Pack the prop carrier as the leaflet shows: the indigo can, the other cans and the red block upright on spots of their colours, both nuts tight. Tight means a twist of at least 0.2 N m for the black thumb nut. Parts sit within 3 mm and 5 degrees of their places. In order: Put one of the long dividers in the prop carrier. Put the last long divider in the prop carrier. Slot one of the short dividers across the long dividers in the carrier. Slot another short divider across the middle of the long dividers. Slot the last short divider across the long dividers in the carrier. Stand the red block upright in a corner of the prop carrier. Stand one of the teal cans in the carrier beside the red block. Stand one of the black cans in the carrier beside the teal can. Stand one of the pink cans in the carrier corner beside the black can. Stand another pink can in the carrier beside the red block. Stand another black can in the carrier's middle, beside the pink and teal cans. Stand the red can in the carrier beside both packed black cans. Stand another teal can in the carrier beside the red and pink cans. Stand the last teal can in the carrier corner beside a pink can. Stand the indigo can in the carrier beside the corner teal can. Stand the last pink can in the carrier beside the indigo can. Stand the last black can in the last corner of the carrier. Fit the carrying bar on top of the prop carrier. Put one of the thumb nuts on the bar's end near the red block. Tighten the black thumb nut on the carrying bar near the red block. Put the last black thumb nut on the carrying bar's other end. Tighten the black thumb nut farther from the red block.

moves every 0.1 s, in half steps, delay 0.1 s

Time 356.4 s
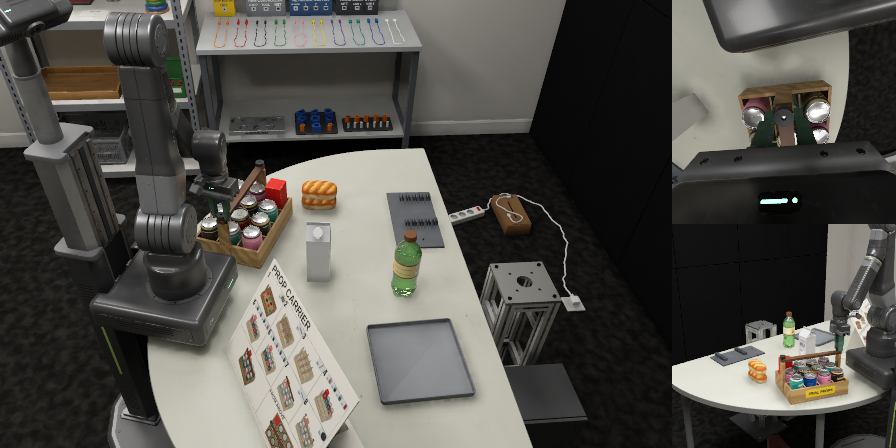C541 R421753551500600500405500531026e402610515

R499500498500592500500
R499500498500610500500
R499500498500612500500
R499500498500612500500
R499500498500610500500
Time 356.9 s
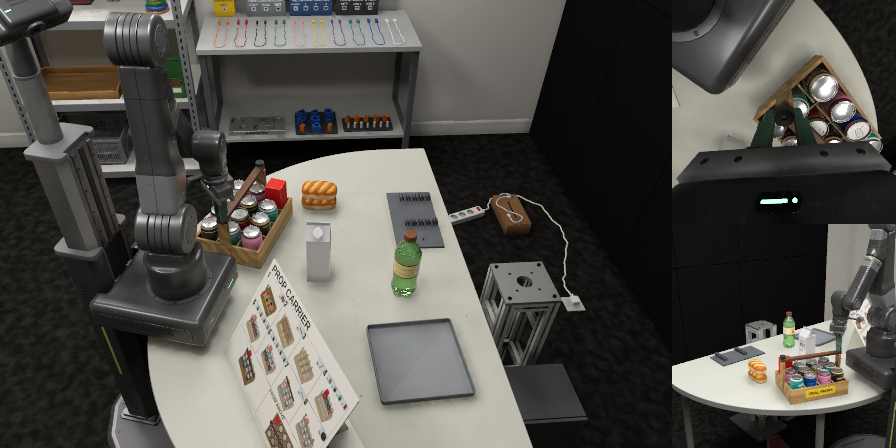C541 R421753551500600500471500596026e402610515

R499500498500610500500
R499500498500612500500
R499500498500612500500
R499500498500612500500
R499500498500610500500
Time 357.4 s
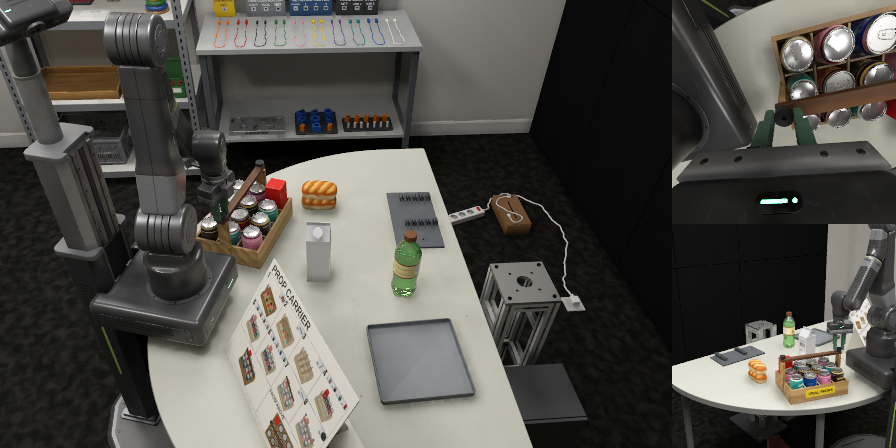C541 R421753551500600500559500581026e402611515

R499500498500610500500
R499500498500612500500
R499500498500610500500
R499500498500610500500
R499500498500610500500
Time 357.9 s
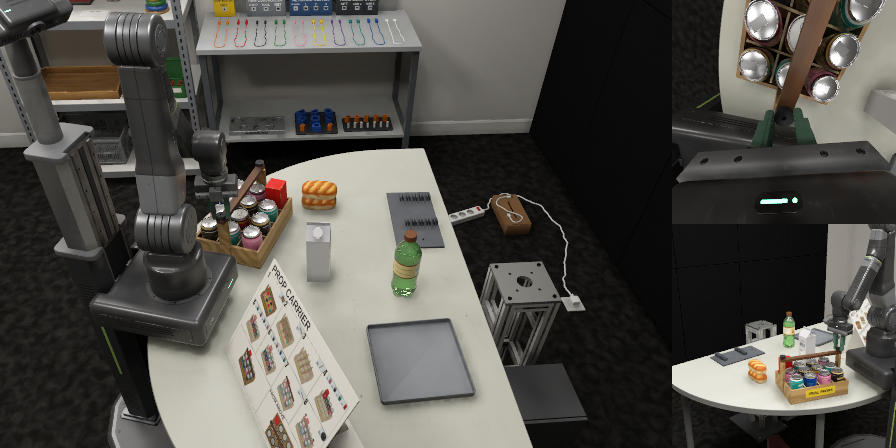C541 R421753551500600500598500479026e402611516

R499500498500610500500
R499500498500610500500
R499500498500610500500
R499500498500610500500
R499500498500610500500
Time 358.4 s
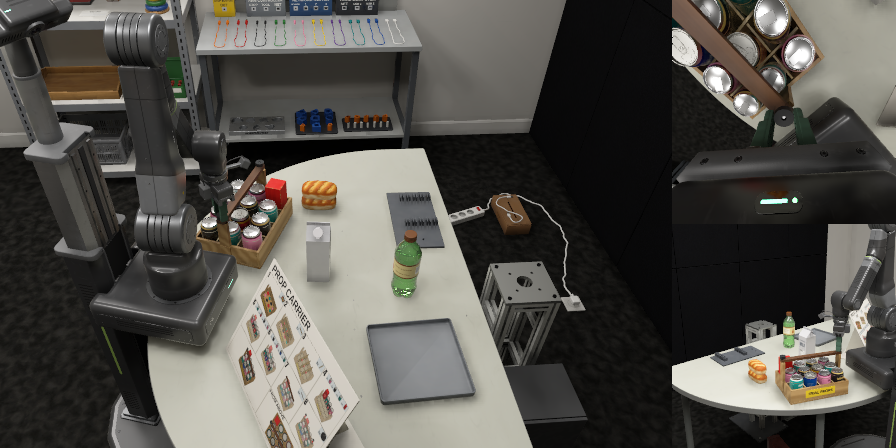C541 R421753551500600500532500405026e402611516

R499500498500604500500
R501500497500580500500
R502500499500554500500
R501500497500542500500
R501500497500538500500
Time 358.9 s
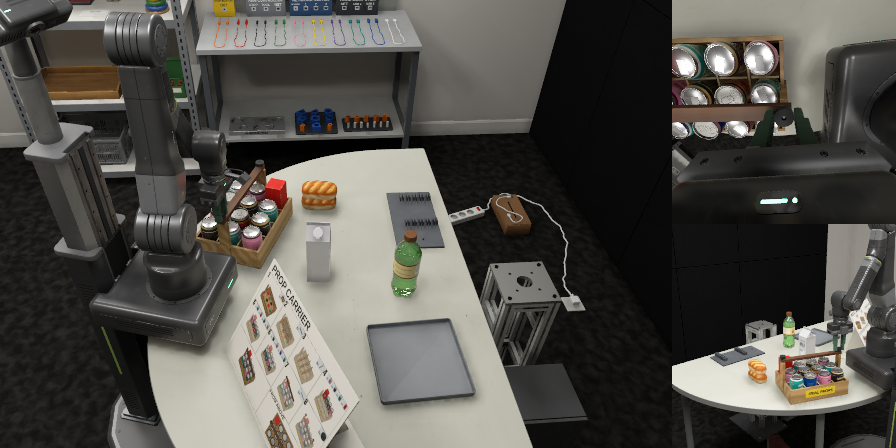C541 R421753551500600500466500406026e402611516

R501500497500536500500
R501500497500536500500
R499500498500536500500
R499500498500538500500
R501500497500488500500
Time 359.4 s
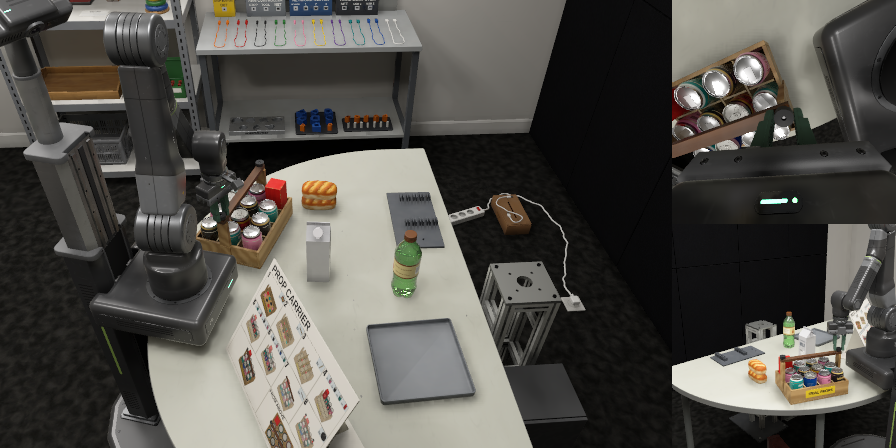C541 R421753551500600500440500420026e402611516

hold
hold
hold
hold
R499500498500528500500
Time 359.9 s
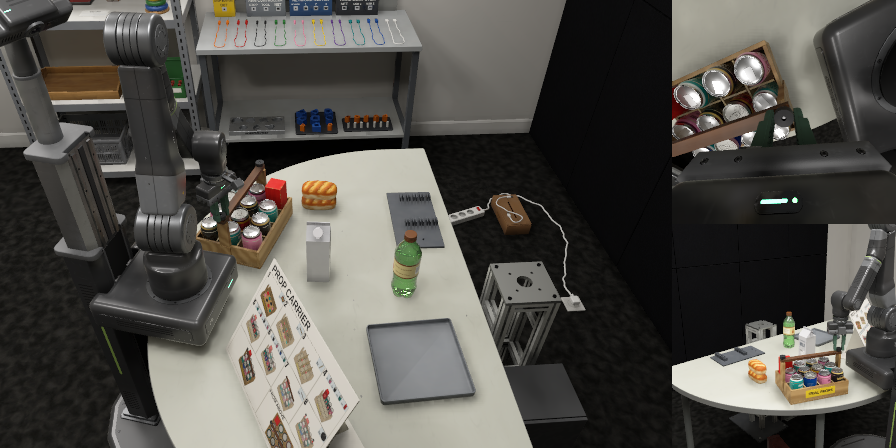C541 R421753551500600500446500416025e402611516

R499500498500560500500
R501500497500576500500
R500500496501578502500
R499500496500576500500
R500500496500570500500
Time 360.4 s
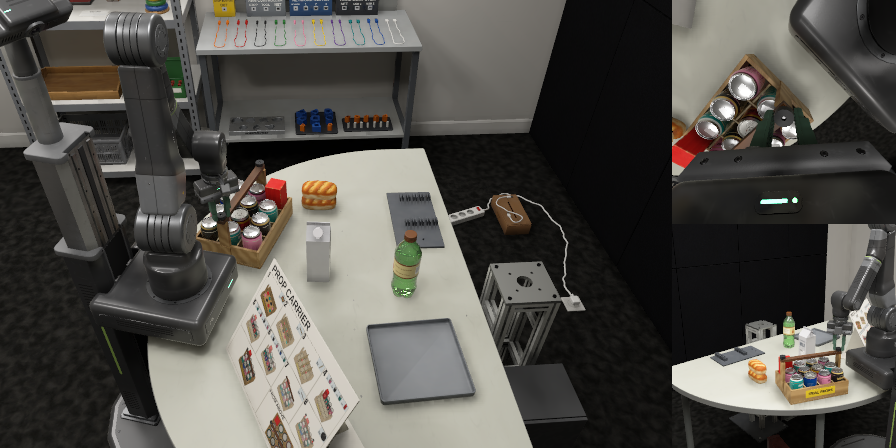C541 R421753551500600500409500458026e402611516

R499500496500544500500
hold
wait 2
R499500498500500500500
hold
hold
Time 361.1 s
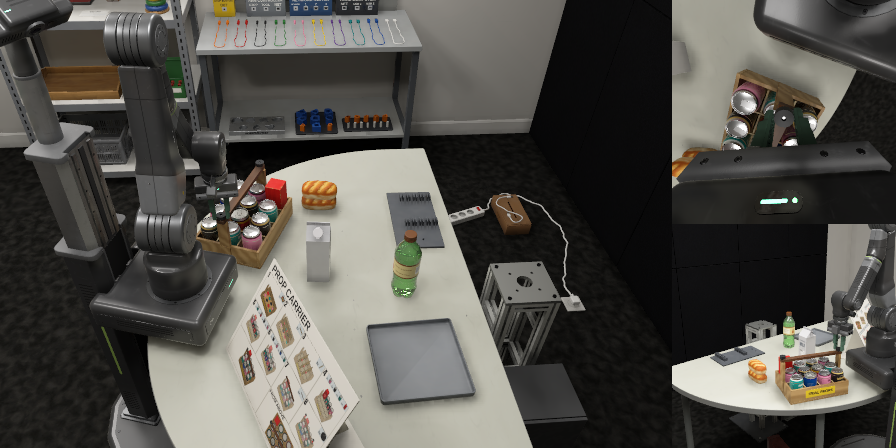C541 R421753551500600500402500482026e402611516

hold
R499500498500500500514
hold
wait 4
R501486497500502500503
R501470497501502502510
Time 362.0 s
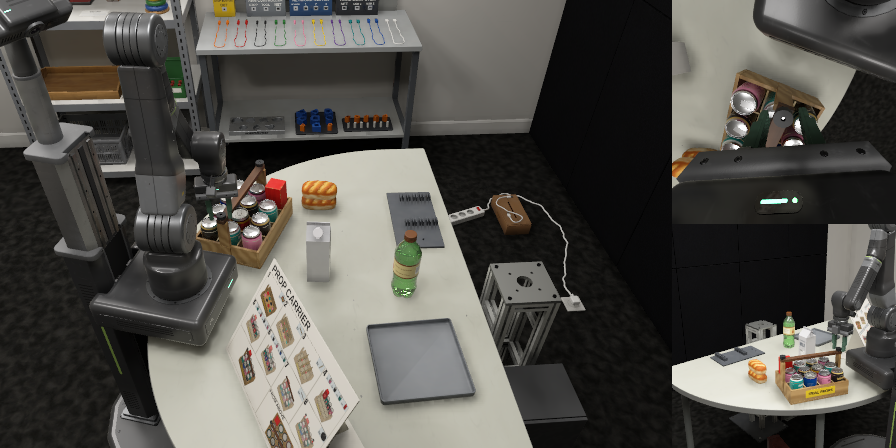C541 R421752551500600500401500483043e402610514

R501446497
R501426497500500500508
R501418497
R502420499
R500438500
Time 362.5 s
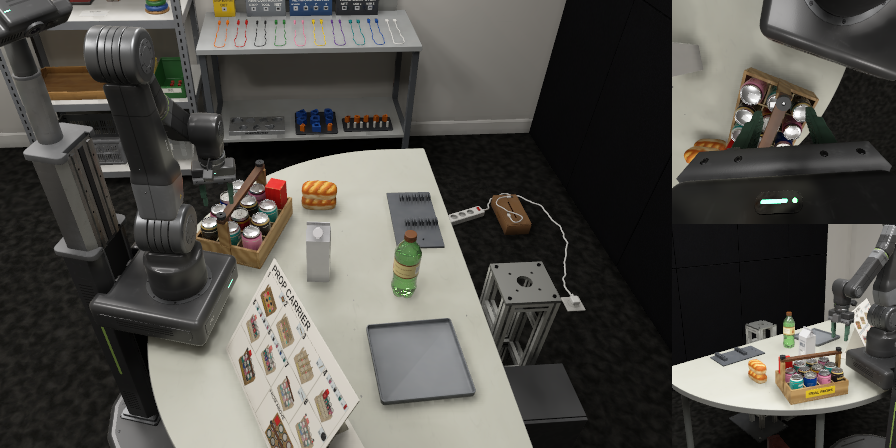C541 R421733550500600501401500483058e400610487

R500462500
R500482500
R503494501498500501503
R502500499
hold
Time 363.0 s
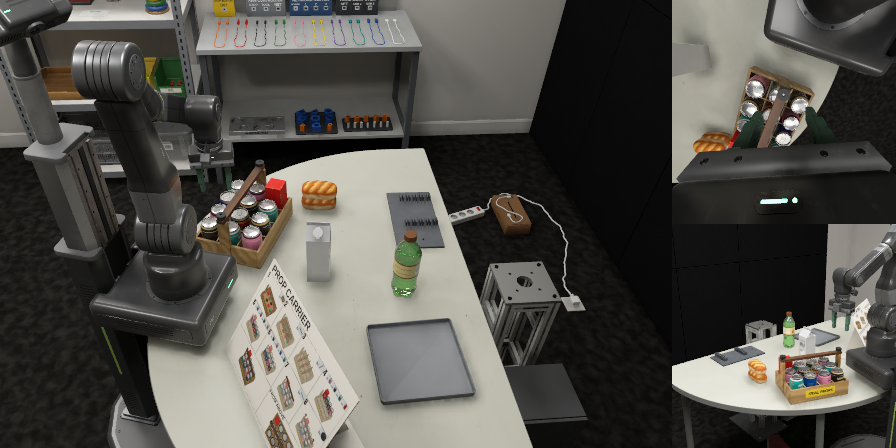C541 R421728550500600500401500483058e400611482

hold
hold
hold
hold
hold
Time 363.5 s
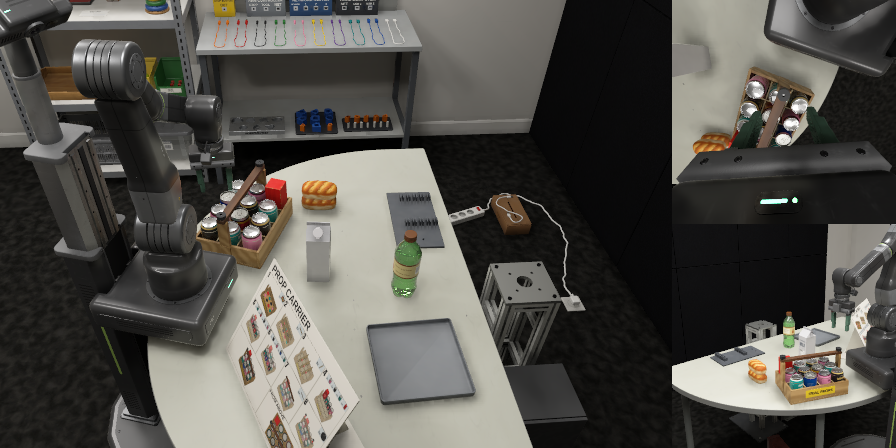C541 R421728550500600500401500483061e400611482

hold
hold
hold
hold
hold
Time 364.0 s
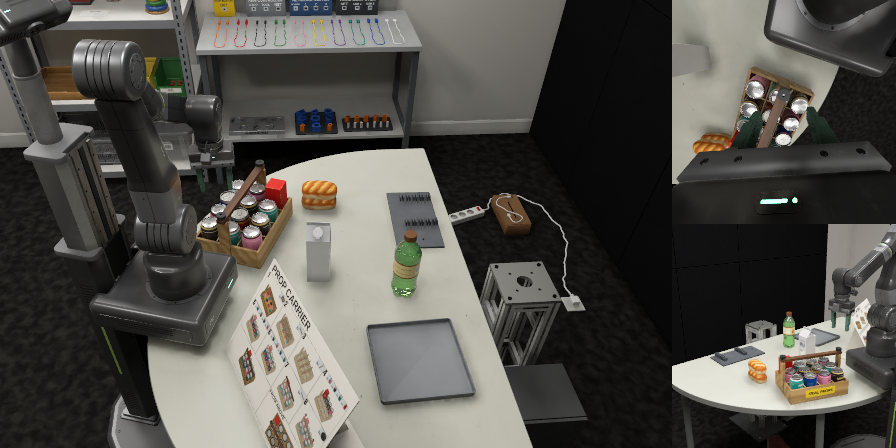C541 R421728550500600500401500483061e400611482

done
